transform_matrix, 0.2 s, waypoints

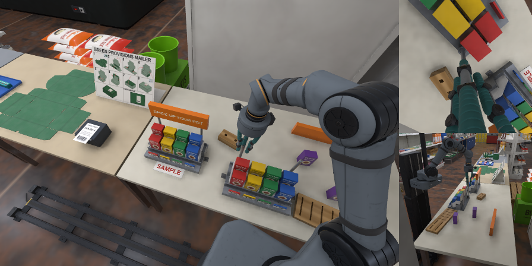R 427 257 188, 1 0 -100, -97 -24 0, 26. Base. Camera 2 207 816, 50 31 -81, 52 -85 0
matrix: 0.238 -0.971 0.005 0.427 -0.971 -0.238 -0.002 0.257 0.003 -0.005 -1.000 0.188; gripper: 0.026
base: 0.000 0.000 0.000

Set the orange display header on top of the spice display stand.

matrix: 0.238 -0.971 0.005 0.427 -0.971 -0.238 -0.002 0.256 0.003 -0.005 -1.000 0.201; gripper: 0.066
